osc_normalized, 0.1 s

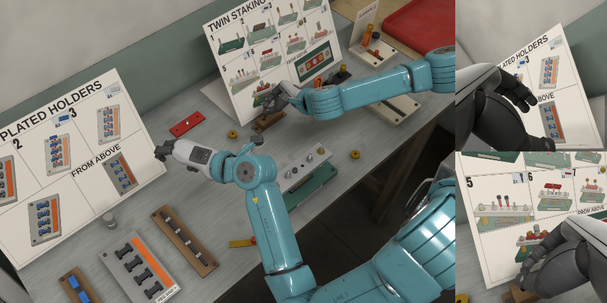R 606 17 78, 43 44 -79, 71 -70 0, 0, tips 15 37 124, 16 60 125, 6 44 70. L 563 331 171, 54 9 -84, -70 -51 -50, 49, tips 15 -15 124, 21 -79 125, 4 -79 125. Base. Camera 29 614 1006, 46 -37 -81, -64 -77 -2

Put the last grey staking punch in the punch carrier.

[-0.114, 0.036, 0.076, -0.007, -0.001, 0.063, 0.99, 0.000, 0.000, 0.000, 0.000, 0.000, 0.000, 0.000, 0.000, 0.000, 0.000, 0.000, 0.000, 0.000, 0.000, 0.000, -0.04, 0.000, 0.000, 0.000, 0.000, 0.000, 0.000, 0.000, 0.000, 0.000, 0.000, 0.000, 0.000]
